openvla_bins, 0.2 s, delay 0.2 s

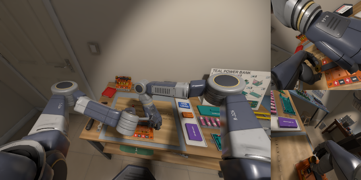R 106 194 534, 0 72 69, 51 59 -62, 29, tips 14 25 124, 24 69 126, 6 68 126, -10 40 66, -21 39 60. L -19 186 545, 1 72 70, 8 69 -72, 29, tips 15 -25 124, 24 -69 125, 6 -68 125, -10 -40 66, -21 -39 60. Base. Camera 1463, 0 -72 -69

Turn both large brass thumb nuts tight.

128 128 128 128 128 128 77 128 128 128 128 128 128 128 128 128 128 128 128 128 128 128 128 128 128 128 128 128 77 128 128 128 128 128 128 128 128 128 128 128 128 128 128 128 128 128 128
